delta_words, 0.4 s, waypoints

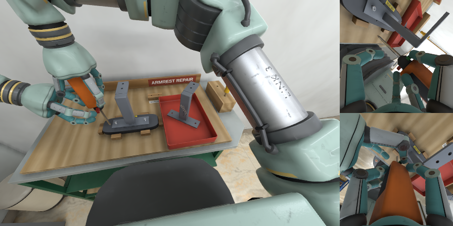R -222 233 261, -1 100 0, 91 1 41, 41, tips 0 -27 145, 28 17 146, -23 13 146. L -235 274 253, 84 53 14, 8 -36 93, 63, tips 0 40 141, 33 -20 141, -34 -20 141. Base. Head -8 48. Camera 1316, 0 75 67, 100 0 0

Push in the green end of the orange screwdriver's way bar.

R left 2 down 3 away 10 cw 3 close 15t500529484i462477476m536480474 L left 5 away 10 close 1t500498500i500500500m500500500 B500500500
